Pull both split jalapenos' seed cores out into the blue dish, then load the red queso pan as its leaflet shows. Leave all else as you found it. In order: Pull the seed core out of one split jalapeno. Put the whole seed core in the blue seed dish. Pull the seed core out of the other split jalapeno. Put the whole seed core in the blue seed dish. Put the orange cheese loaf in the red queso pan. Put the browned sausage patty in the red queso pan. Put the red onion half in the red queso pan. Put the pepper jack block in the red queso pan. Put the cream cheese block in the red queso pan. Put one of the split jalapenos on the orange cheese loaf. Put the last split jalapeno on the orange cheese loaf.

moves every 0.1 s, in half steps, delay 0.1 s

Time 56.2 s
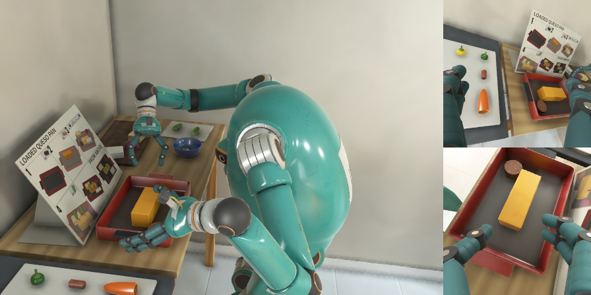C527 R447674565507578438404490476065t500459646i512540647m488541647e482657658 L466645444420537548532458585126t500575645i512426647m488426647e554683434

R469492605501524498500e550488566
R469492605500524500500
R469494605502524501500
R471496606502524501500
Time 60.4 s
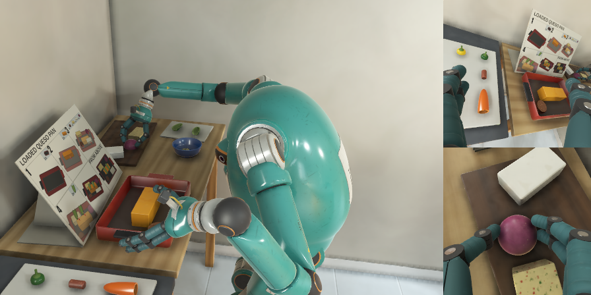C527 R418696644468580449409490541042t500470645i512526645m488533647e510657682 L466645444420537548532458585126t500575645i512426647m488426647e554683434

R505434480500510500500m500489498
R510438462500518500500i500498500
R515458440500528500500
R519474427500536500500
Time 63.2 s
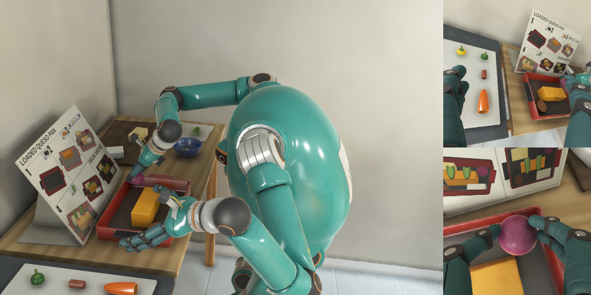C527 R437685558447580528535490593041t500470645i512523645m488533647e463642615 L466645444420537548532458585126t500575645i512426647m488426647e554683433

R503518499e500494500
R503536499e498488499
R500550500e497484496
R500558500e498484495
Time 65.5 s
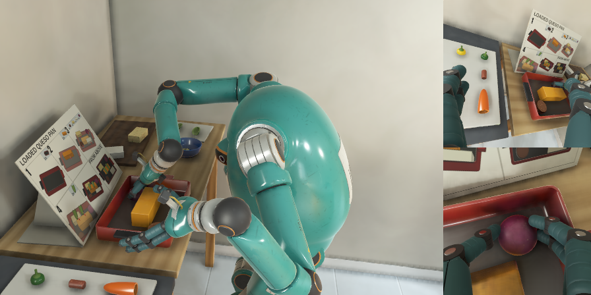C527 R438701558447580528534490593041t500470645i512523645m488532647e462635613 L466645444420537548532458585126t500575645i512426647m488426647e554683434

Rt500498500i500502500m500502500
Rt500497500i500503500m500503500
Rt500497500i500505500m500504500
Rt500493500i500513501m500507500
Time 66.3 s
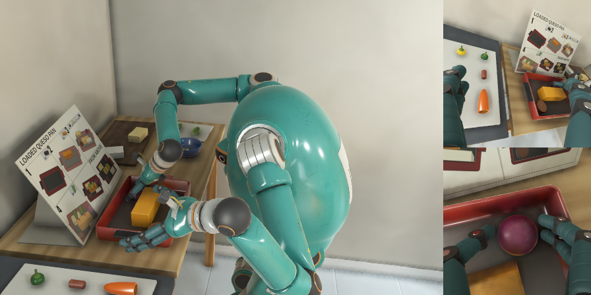C527 R438701558447580528534490593061t500460645i512537646m488540647e462635613 L466645444420537548532458585126t500575645i512426647m488426647e554683434

R500490500
R500476500e498476499
R502456501i500501500e497446496
R502438501e499436502
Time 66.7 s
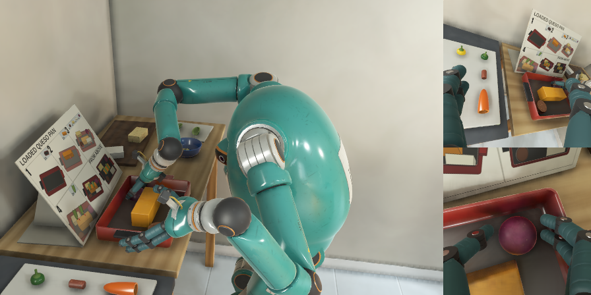C527 R438698558447580528534491593062t500460645i512538646m488540647e461630613 L466645444420537548532458585126t500575645i512426647m488426647e554683433

R500436500e502442501
R500450500e504446497
R500472500e504460493
hold
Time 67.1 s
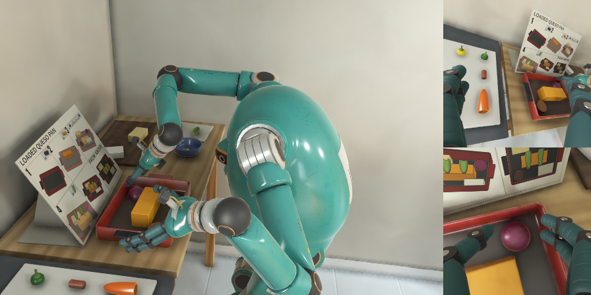C527 R438686558446580528534491593062t500460645i512539646m488540647e462618613 L466645444420537548532458585126t500575645i512426647m488426647e554683433

hold
R498500504t500499500i500501500
R489494517t500491500i500510500m500509500
R479488537t500482500i500518500m500517500
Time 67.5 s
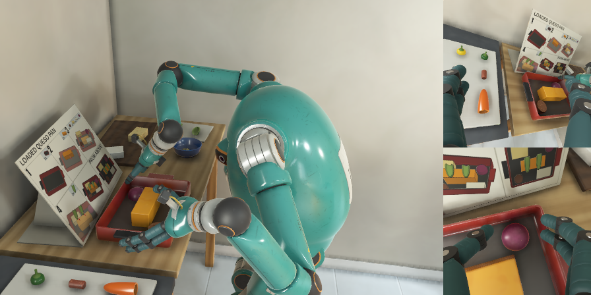C527 R437685558447580528534491593063t500459645i512539646m488540647e462618614 L466645444420537548532458585126t500575645i512426647m488426647e554683433

R467480560t500479500i500521500m500521500
R457476579t500484500
R454474591t500492500
R454474595
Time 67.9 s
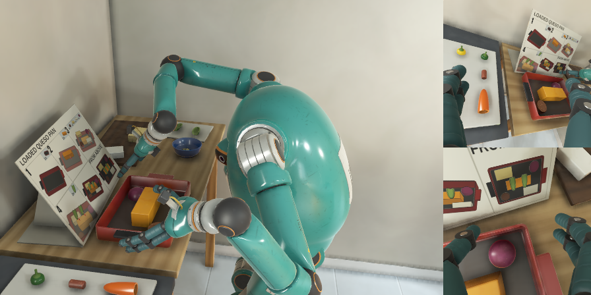C527 R430681572447580528534491593106t500438645i512560647m488561647e465614630 L466645444420537548532458585126t500575645i512426647m488426647e554683434

R457474597
R463476600t500501500
R468478603499498497500
R471478606497496496500e554482588
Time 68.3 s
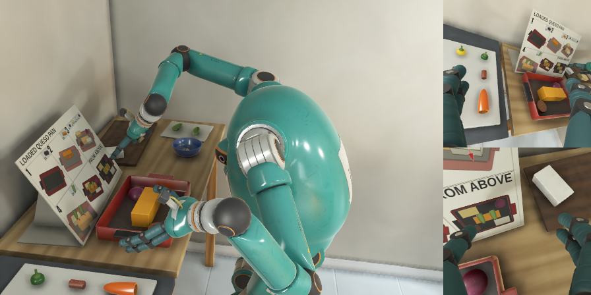C527 R421676594447580527534491594108t500437645i512562647m488562647e473611650 L466645444420537548532458585126t500575645i512426647m488426647e554683434

R477482607495496497500e563482588
R481486607493496496500
R488488608496496496500
R495492612496496496500
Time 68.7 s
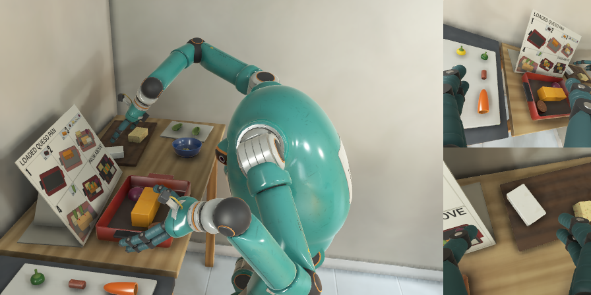C527 R416672617448583522531494595107t500437645i512562647m488562647e487608667 L466645444420537548532458585126t500575645i512426647m488426647e554683433

R502496611493494496500
R508500612493494496500
R516502609496496496500
R523506606496496496500e577496543
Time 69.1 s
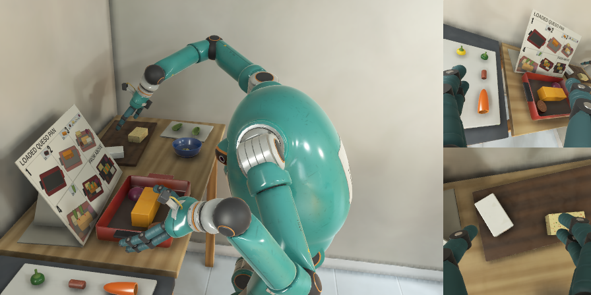C527 R418672641450585517527497596107t500437645i512562647m488562647e504609681 L466645444420537548532458585126t500575645i512426647m488426647e554683433

R528510599496496496500e575494534
R530510591496496496500
R526512569496496496500
R515506546
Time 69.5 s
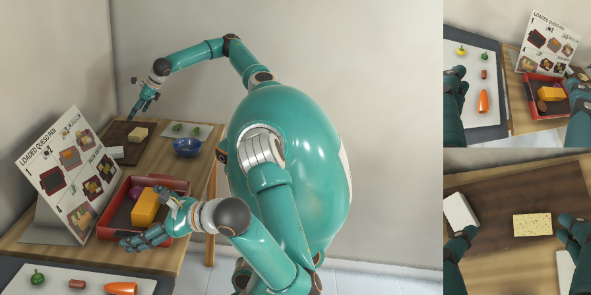C527 R424674661453587512524499597107t500437645i512562647m488562647e518609687 L466645444420537548532458585126t500575645i512426647m488426647e554683434

R507504522
R504500506500500500500
hold
R500500500
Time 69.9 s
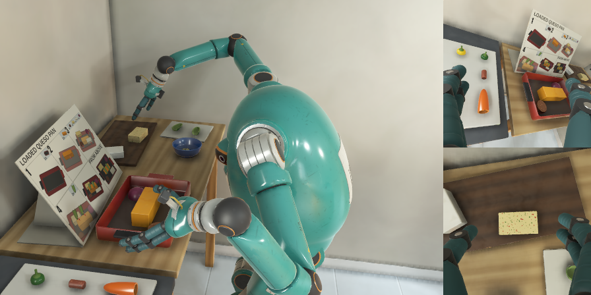C527 R425674665453587511523500597107t500437645i512562647m488562647e520609687 L466645444420537548532458585126t500575645i512426647m488426647e554683434

R497504501
R493520501
R487540503
R479562505
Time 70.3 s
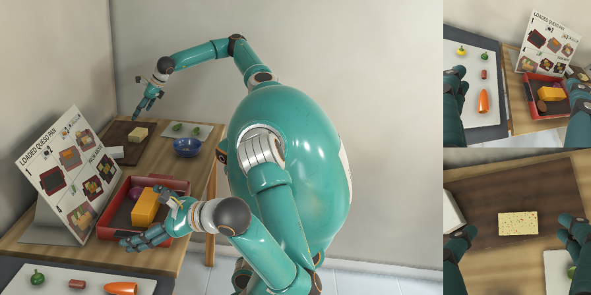C527 R424677665453587511523500597107t500437645i512562647m488562647e518610687 L466645444420537548532458585126t500575645i512426647m488426647e554683434

R476576508
R478576504
R483566503e472518493
R490552502e480514495
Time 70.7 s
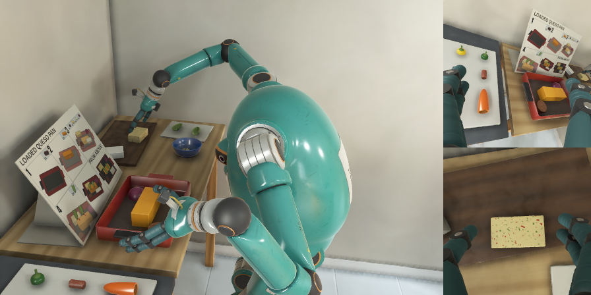C527 R420692667453588511523500597107t500437645i512562647m488562647e511616686 L466645445420537548532458585126t500575645i512426647m488426647e554683434

R495536502
R500520500
hold
hold
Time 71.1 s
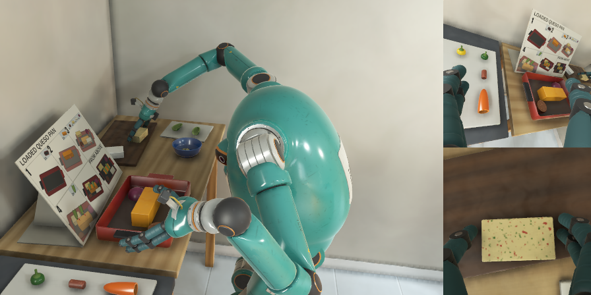C527 R419699667453587511523500597107t500437645i512562647m488562647e510618685 L466645444420537548532458585126t500575645i512426647m488426647e554683433

hold
Rt500504500i500496500m500496500
Rt500512500i500488500m500489500
Ri500488500m500489500
Rt500508500i500488500m500489500
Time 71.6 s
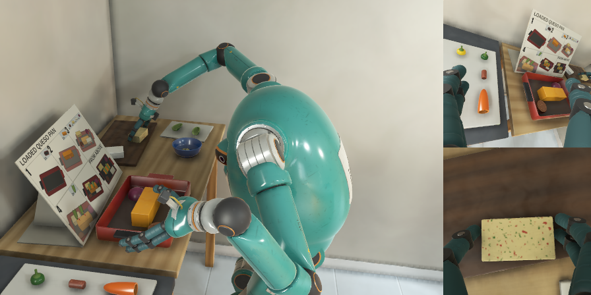C527 R419699667453587511523500597089t500447646i512553647m488553647e510618685 L466645444420537548532458585126t500575645i512426647m488426647e554683433

Rt500502500i500499500m500496500
Rt500495500i500498500m500499500
Rt500501501i500496500m500497500
Rt500507501i500492500m500494500
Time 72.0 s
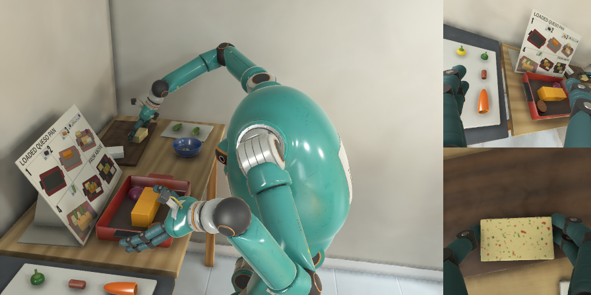C527 R419699667453587511523500597088t500445646i512550646m488550647e510618685 L466645444420537548532458585126t500575645i512426647m488426647e554683433

R500498500i500491500m500492500
R500480500t500512500i500487500m500488500
R499458497
R501438485t500512500
R504434466t500513500
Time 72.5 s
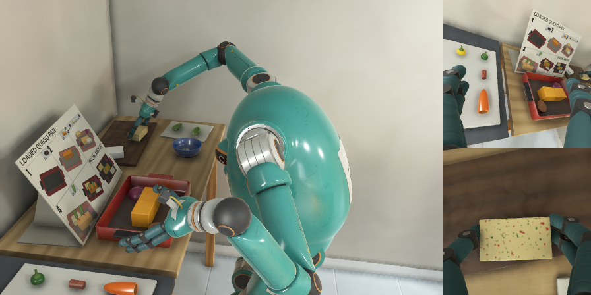C527 R419693666453587511523500597085t500446646i512548647m488548647e512615686 L466645445420537548532458585126t500575645i512426647m488426647e554683433

R505448433
R507468407
R509480395e459492479
R508480392e453490474
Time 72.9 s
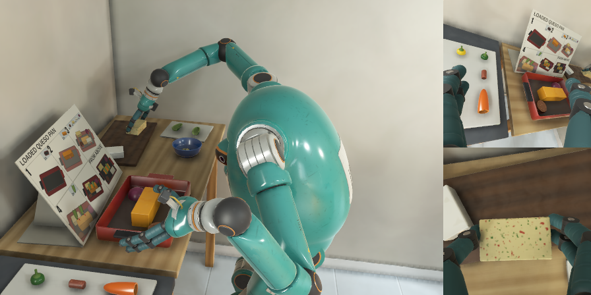C527 R420683651453587511523500597085t500446646i512548647m488548647e507612683 L466645444420537548532458585126t500575645i512426647m488426647e554683433

R509484390e447492468
R509484390e441494461
R511490391e438496455
R509490390e436498450
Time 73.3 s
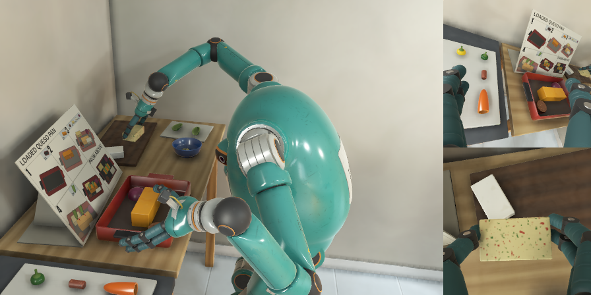C527 R422680627453587511523500597085t500446646i512548647m488548647e494611675 L466645444420537548532458585126t500575645i512426647m488426647e554683433

R508490392e435498442
R508492392e435496433
R509496390e436498427
R509496390e438500419
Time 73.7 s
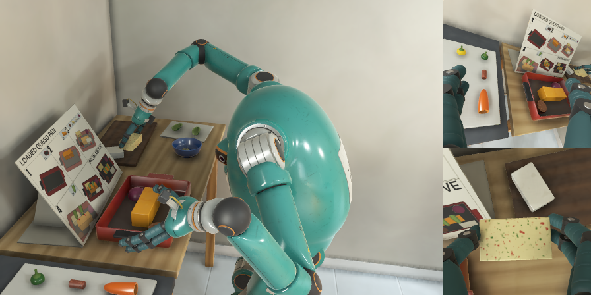C527 R423678604453587511523500597085t500446646i512548647m488548647e480611661 L466645444420537548532458585126t500575645i512426647m488426647e554683434

R509498390e443504417
R511500391e449502411
R508500392500498500500e457498409
R510504393500496500500
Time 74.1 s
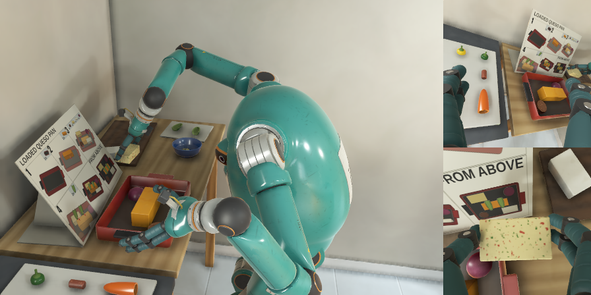C527 R425678580453587511523500597085t500446646i512548647m488548647e469611642 L466645444420537548532458585126t500575645i512426647m488426647e554683433

R509504390499494502500
R509508390500494500500
R508508392498496499500
R510510393498496499500
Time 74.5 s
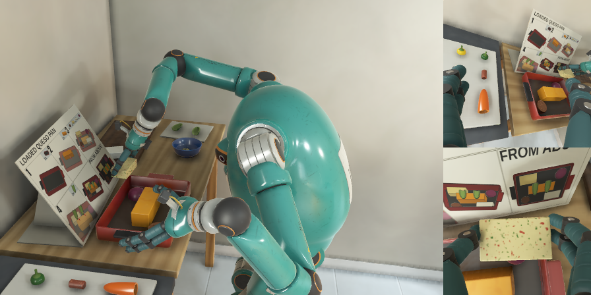C527 R427680556453587510520500598085t500446646i512548647m488548647e463613620 L466645444420537548532458585126t500575645i512426647m488426647e554683434

R510512393499494502500
R510514393499494502500
R508514396
R507514407500496500500
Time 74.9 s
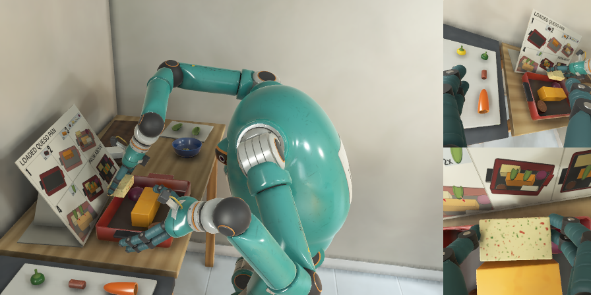C527 R429683533452588508517500599085t500446646i512548647m488548647e463617599 L466645444420537548532458585126t500575645i512426647m488426647e554683434

R507510429
R506506454
R502502479499498502500
hold
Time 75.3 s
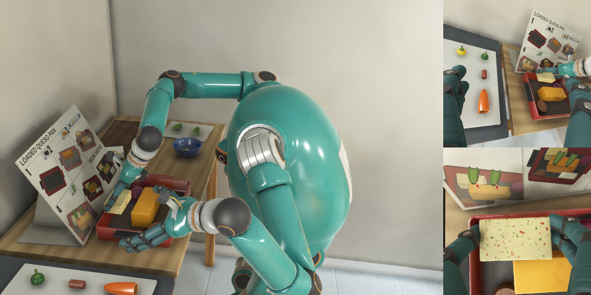C527 R430685520452588508515500599085t500446646i512548647m488548647e466619588 L466645444420537548532458585126t500575645i512426647m488426647e554683434

R500500500
hold
R500504500
R500516500
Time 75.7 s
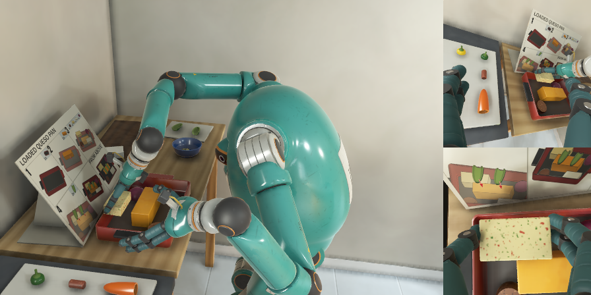C527 R430685519452587507514500599085t500446646i512548647m488548647e465619588 L466645444420537548532458585126t500575645i512426647m488426647e554683434

R498532499500498500500
R498548499
R500554500
R500548500
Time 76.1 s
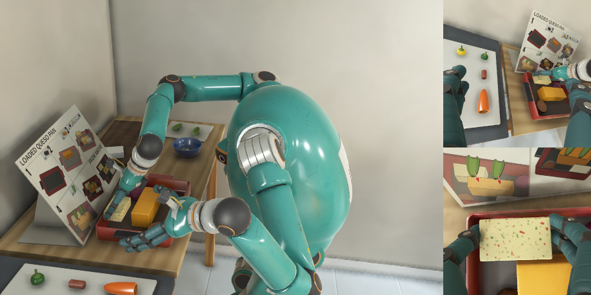C527 R429693519452587507514500599085t500446646i512548647m488548647e465625587 L466645444420537548532458585126t500575645i512426647m488426647e554683434

R500536500
R500526500
R500516500
R502508501
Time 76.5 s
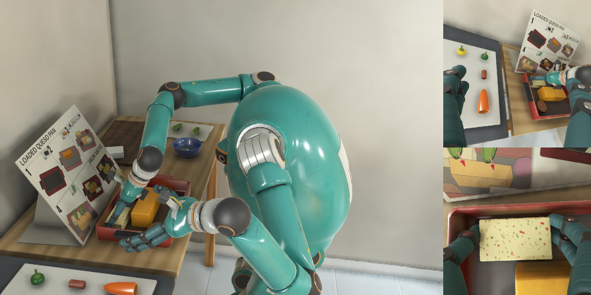C527 R429700519451587507514500599085t500446646i512548647m488548647e466629586 L466645444420537548532458585126t500575645i512426647m488426647e554683434

hold
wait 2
Rt500506500i500495500m500495500
Rt500499500i500500501m500500501
R500500500t500499500i500502500m500502500
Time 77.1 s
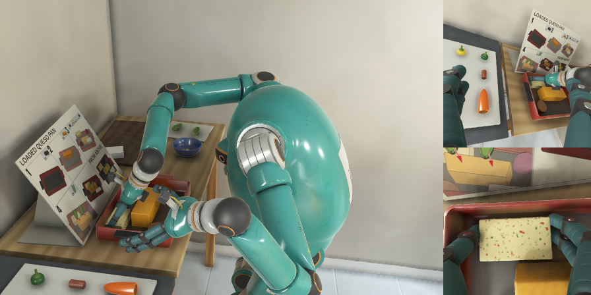C527 R430701519452587507514500599086t500445646i512548647m488548647e466629587 L466645444420537548532458585126t500575645i512426647m488426647e554683434

Rt500498500i500503500m500503500
Rt500497500i500503500m500504500
Rt500493500i500508500m500508500
Rt500496500i500508500m500508500
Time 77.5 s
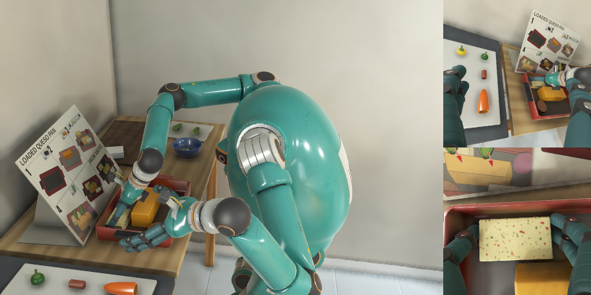C527 R430701519452587507514500599095t500441646i512553647m488553647e466629587 L466645444420537548532458585126t500575645i512426647m488426647e554683434

hold
Rt500501500
hold
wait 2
R500480500
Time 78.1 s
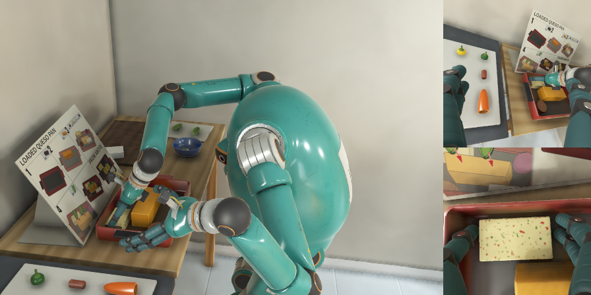C527 R430701519452587507514500599102t500440646i512558647m488559647e466629587 L466645444420537548532458585126t500575645i512426647m488426647e554683434

R500458500
R501434503
R510420507500504500500
R537430525499510497500
